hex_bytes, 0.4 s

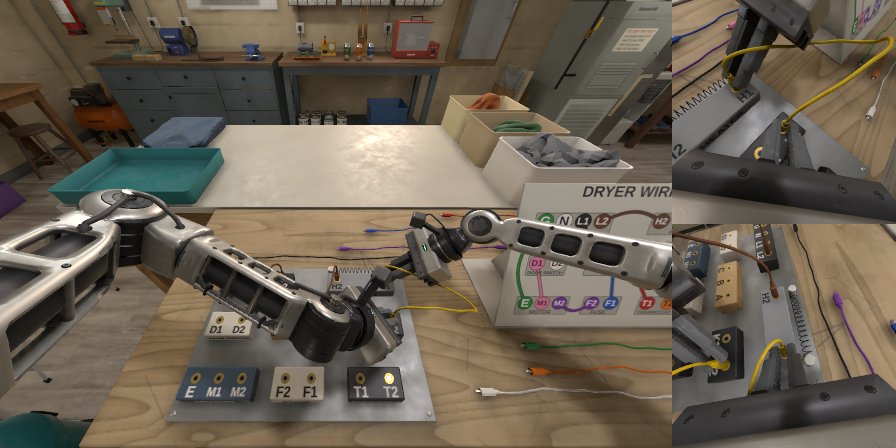R 121 439 282, -69 73 0, -1 -1 100, 11. L 105 442 182, 59 73 35, 51 1 -86, 11. Base. Head 0 45. Camera 1297, 0 70 71, 100 0 0

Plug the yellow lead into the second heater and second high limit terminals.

87E80B7827FF81A7FDC4585B7FA79A803809802C45800800800800800
